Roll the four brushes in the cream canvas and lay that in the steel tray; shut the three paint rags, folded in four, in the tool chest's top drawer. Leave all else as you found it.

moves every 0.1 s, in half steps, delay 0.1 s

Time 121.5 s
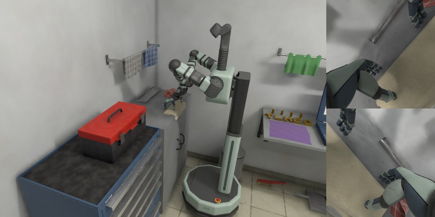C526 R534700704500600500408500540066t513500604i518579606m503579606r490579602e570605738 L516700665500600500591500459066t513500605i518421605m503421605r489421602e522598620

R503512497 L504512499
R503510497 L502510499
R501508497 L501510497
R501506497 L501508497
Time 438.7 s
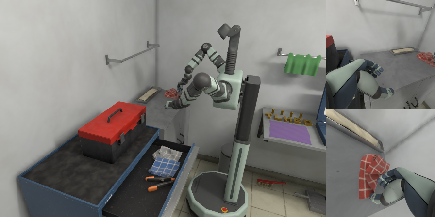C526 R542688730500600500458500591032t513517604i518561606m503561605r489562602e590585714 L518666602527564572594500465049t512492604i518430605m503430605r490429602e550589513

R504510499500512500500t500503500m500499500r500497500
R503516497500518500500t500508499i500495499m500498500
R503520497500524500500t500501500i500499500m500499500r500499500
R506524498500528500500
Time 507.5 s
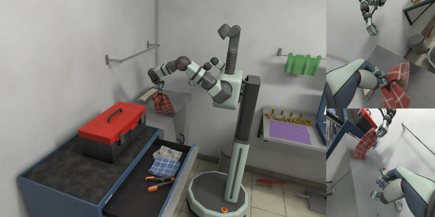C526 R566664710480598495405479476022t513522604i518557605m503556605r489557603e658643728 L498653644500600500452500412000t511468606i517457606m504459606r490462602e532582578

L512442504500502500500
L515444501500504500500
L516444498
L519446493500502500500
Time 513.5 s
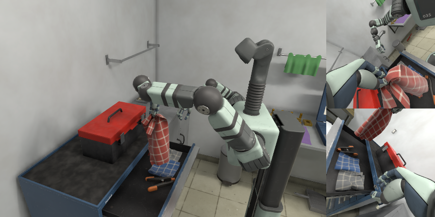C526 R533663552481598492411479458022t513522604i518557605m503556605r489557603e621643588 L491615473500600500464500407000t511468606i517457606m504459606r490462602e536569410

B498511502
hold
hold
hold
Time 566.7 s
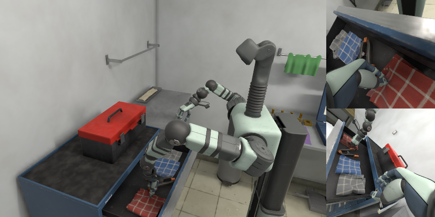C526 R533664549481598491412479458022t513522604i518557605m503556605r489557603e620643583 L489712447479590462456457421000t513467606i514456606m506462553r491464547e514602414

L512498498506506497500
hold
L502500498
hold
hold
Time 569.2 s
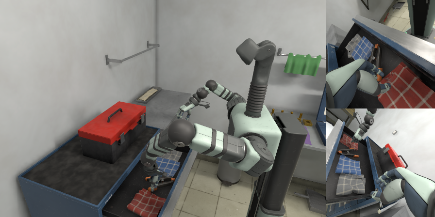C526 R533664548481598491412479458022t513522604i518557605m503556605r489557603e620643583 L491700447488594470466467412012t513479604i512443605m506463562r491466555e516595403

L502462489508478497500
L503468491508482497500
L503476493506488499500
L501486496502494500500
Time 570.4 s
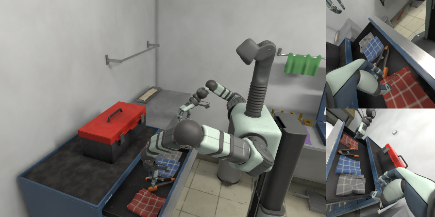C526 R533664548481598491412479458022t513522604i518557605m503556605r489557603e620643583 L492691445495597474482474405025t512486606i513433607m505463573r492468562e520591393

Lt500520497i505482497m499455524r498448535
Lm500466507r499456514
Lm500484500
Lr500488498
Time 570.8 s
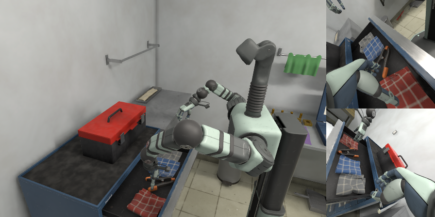C526 R533664549481598491412479458022t513522604i518557605m503556605r489557603e620643583 L492691445495597474482474405080t512510604i518411604m503415605r489419604e520591393

L503500495502498500500t500499500i500502500m500503500r500497499
L504498491504494499500t500496501i500505501r500502499
L505496485506488499500t500494501i500505501m500505500r500503499
L508494474510482498500t500492501i500507501m500505500r500504499
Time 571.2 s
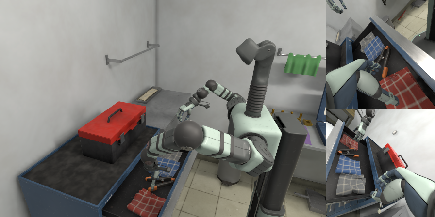C526 R533664549481598491412479458022t513522604i518557605m503556605r489557603e620643583 L492691445496597476485476404080t512508604i518415605m503415605r489415602e520591392

L508492468514478498500i500506500m500505500r500505500
L512492465516474497500t500495500m500505500r500505500
L512492465516474497500t500496500i500504500m500505500r500506500
L510492466516474497500t500496500i500505500m500505500r500505500
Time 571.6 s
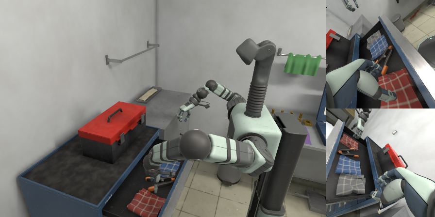C526 R533664548481598491412479458022t513522604i518557605m503556605r489557603e620643583 L494689439502599486502486401066t513500605i518421605m503421605r489421602e524592380

L510492466514474498500t500496500i500505500m500505500r500505500
L510494466514474498500t500496500i500505500m500505500r500505500e533522435
L510494466516474497500t500496500i500505500m500505500r500505500
L512494465516474497500t500496500i500505500m500505500r500505500
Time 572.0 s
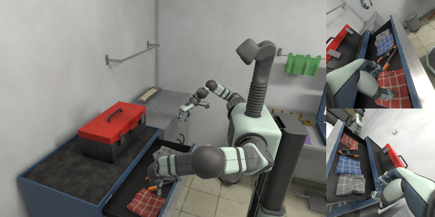C526 R533664548481598491412479458022t513522604i518557605m503556605r489557603e620643583 L496688432505600497521496402055t513495605i518428605m503427605r490427602e531595367

L512492467514474499500t500496500i500505500m500505500r500505500
L516496467514474499500t500496500i500505500m500505500r500505500
L517500469516474501500t500496500i500505500m500505500r500505500
L519502470517476503500t500496500i500505500m500505500r500505500
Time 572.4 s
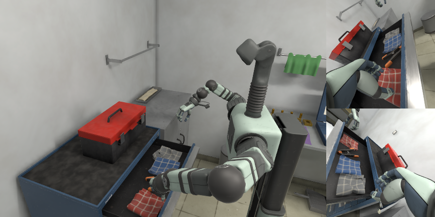C526 R533664548481598491412479458022t513522604i518557605m503556605r489557603e620643583 L499687424504599512542509410043t513490605i518435605m503434605r490434602e544603350

L521504472517476505500t500496500i500505500m500505500r500505500
L523506471515476505500t500496500i500505500m500505500r500505500
L523504471515476505500t500495500i500505500m500505500r500505500e590610447
L522504476515478503500t500495500i500505500m500505500r500505500e602652459
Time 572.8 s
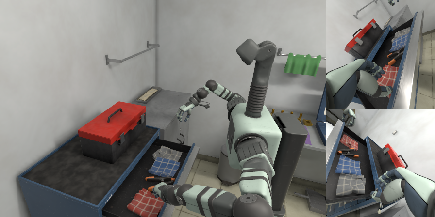C526 R533664548481598491412479458022t513522604i518557605m503556605r489557603e620643583 L503688419498597522555520419033t513486605i518440605m503440605r490439602e555613341

L519504480515480503500t500495500i500505500m500505500r500505500e593656487
L518506478513480504500t500495500i500505500m500505500r500505500e589630506
L522506476515478503500t500495500i500505500m500505500r500505500
L524506473515476505500t500495500i500505500m500505500r500505500
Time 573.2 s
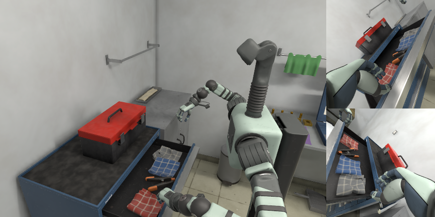C526 R533664548481598491412479458022t513522604i518557605m503556605r489557603e620643583 L507690414490594534567531433020t513480605i518447605m503447605r490446602e581649338

L523506471515474505500t500495500i500506500m500505500r500505500
L523508471515474505500t500495500i500506500m500505500r500505500
L526510475515474505500t500494500i500506500m500505500r500505500
L531516478512474508500t500494500i500506500m500505500r500505500
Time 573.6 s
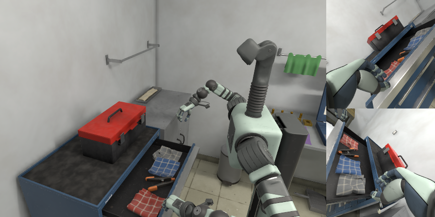C526 R533663548481598491412479458022t513522604i518557605m503556605r489557603e620643583 L512691409479589541577541451008t513474605i518454606m503453605r490452602e602660345

L535522480510474510500t500494500m500505500r500505500e598520549
L534522484508476511500t500494500m500504500r500504500e587504543
L526516487506482509500t500494500e565496535
L517510491503488506500t500496499i500503499m500501499e539496524
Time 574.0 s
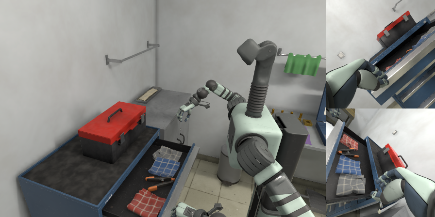C526 R533663548481598491412479458022t513522604i518557605m503556605r489557603e620643583 L518695406467585542581548466000t513468605i518457606m503457606r490457602e617662353

Lt501486495i499509497m500504498
Lt502479490i499513494m500506497
Lt503479490
Lt502489496i500508497m501503499
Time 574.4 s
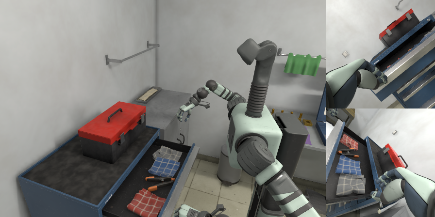C526 R533664548481598491412479458022t513522604i518557605m503556605r489557603e620643583 L519696405464584541581550470000t511463604i514457605m503460604r490458602e622662356

L500504500t502499499i504503499m501500500
L500510500t502500499e497498496
L498518500t501499499i502503499e494494491
L498526500e490492488
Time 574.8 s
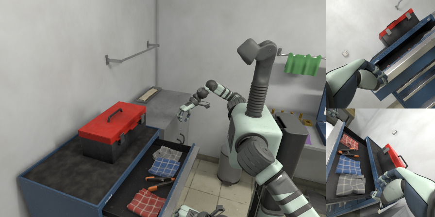C526 R533663548481598491412479458022t513522604i518557605m503556605r489557603e620643583 L519698405464584541581550470000t512465604i518458605m504459605r490458602e621661355

L494532501e483492483
L491532504e476494482
L489526504e475498484
L491520504i499502499e479500487
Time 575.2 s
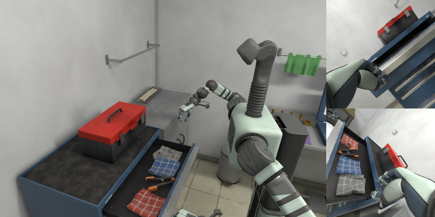C526 R533663548481598491412479458022t513522604i518557605m503556605r489557603e620643583 L517705406464584541581550470000t512465604i519458605m504459605r490458602e616660352

L492512501e484500491
Le493500495
hold
hold
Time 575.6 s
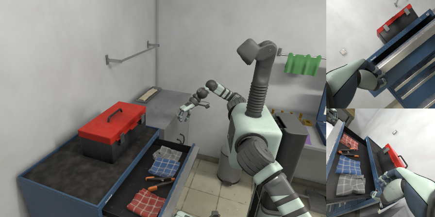C526 R533664548481598491412479458022t513522604i518557605m503556605r489557603e620643583 L515707406464584541581550470000t512465604i518457605m504459605r490458602e614660350

hold
Le492490491
Le477468472
Le460450458
Le449444456
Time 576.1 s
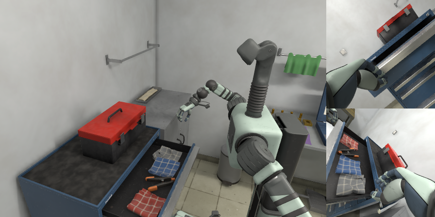C526 R533663548481598491412479458022t513522604i518557605m503556605r489557603e620643583 L516706406464584541581550469000t512465604i518457605m504459605r490458602e610654345

Lt501497499e444446461
Le439452468
L502500500500498500500e436454473
L502500500e431456478
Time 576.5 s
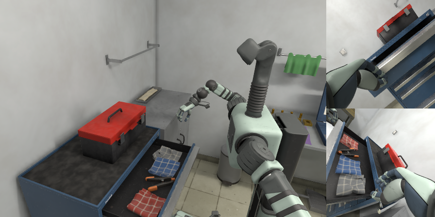C526 R533664548481598491412479458022t513522604i518557605m503556605r489557603e620643583 L515707406464584541581550469000t512465604i518457605m504459605r490458602e600646339

Le428460484
Le427464491
L502500498e428466495
L498500500e433478502
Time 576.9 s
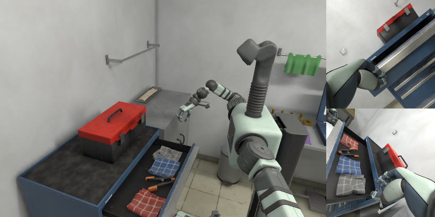C526 R533663548481598491412479458022t513522604i518557605m503556605r489557603e620643583 L515707406464584541581550470000t513465604i518457605m504459605r490458602e585637335

L491500504e440486505
L483498505e435488510
L475498509e426488515
L466500512e428492519
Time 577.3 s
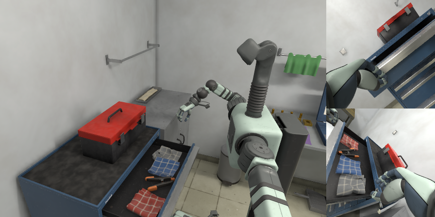C526 R533663548481598491412479458022t513522604i518557605m503556605r489557603e620643583 L513707407464584541581550470000t513465604i518457605m504461604r490458602e567632337

L462500515e440496519
L462500515
L464498515i499503499
L466500514
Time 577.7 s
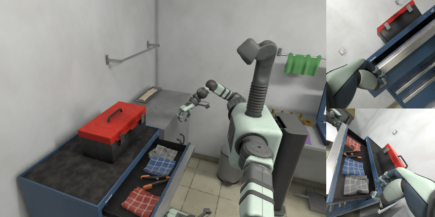C526 R533663548481598491412479458022t513522604i518557605m503556605r489557603e620643583 L507707410463584541581550470000t513465604i518457605m504461604r490458602e558631339

L466500512
L466500512i500503499
L464500515
L464500515
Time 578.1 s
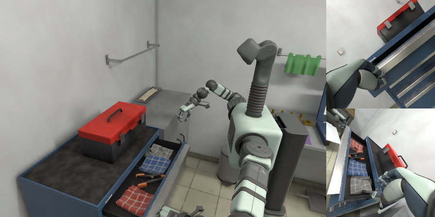C526 R533663548481598491412479458022t513522604i518557605m503556605r489557603e620643583 L500707412463583541581550470000t513465604i517457605m504461604r490458602e551631343

L464500513
L466498512
L466498512
L464498513
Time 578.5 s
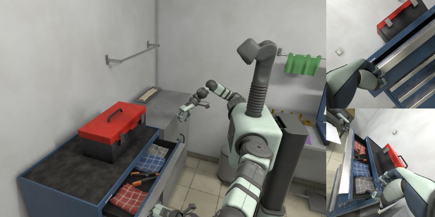C526 R533664548481598491412479458022t513522604i518557605m503556605r489557603e620643583 L492707416463583541581550470000t513465604i518458605m504461604r490458602e543630347

L464500513
L464500513
L466500512
L466498512
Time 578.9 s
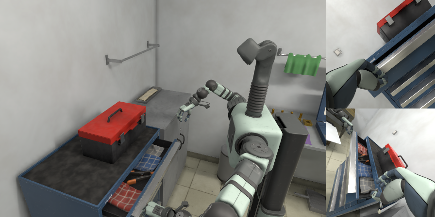C526 R533663548481598491412479458022t513522604i518557605m503556605r489557603e620643583 L485707418463583541581550470000t513465604i518458605m504461604r490458602e539630350

L466498512
L464498513
L464500513
L466500512
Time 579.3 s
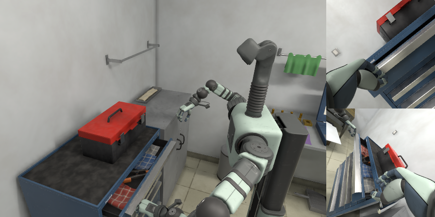C526 R533663548481598491412479458022t513522604i518557605m503556605r489557603e620643583 L478707421463583541581550470000t513465604i518458605m504461604r490458602e534629354

L466500512
L466498512
L466500512
L464498513
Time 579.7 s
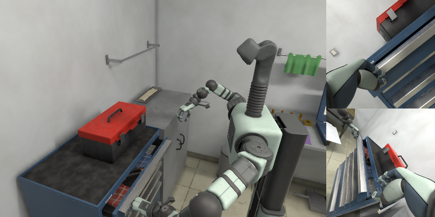C526 R533663548481598491412479458022t513522604i518557605m503556605r489557603e620643583 L471707424463583541581550470000t513465604i518458605m504461604r490458602e530629358

L464500513
L466500512
L466500512
L469498510
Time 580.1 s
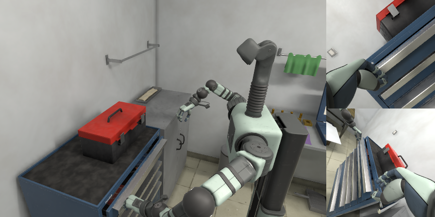C526 R533663548481598491412479458022t513522604i518557605m503556605r489557603e620643583 L464707427463583541581551470000t513465604i518458605m504461604r490458602e526629362

L475498507
L484498503
Lt500497499
L502498498
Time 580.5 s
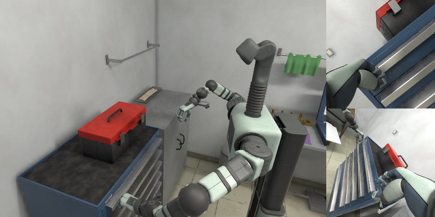C526 R532664548481598491412479458022t513522604i518557605m503556605r489557603e620643583 L458707429464584541581550470000t513465604i518457605m504460605r490458602e524629365

hold
hold
Rt500496500i500503500m500504500r500504500 L508498497t500501500i500499500m500497501r500496501
Rt500493500i500507500m500507500r500507500 L515496493t500515502i501484503m499484503r499484503
